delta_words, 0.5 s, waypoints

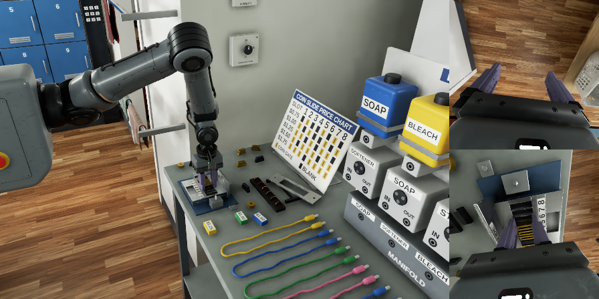R -63 740 1010, 0 100 0, -92 0 -40, 33. L -870 752 1265, 0 100 0, -93 0 -37, 94. Base. Camera 786, 0 51 86, 100 1 0

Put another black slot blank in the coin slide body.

R up 4 open 8 L right 0 B500500500
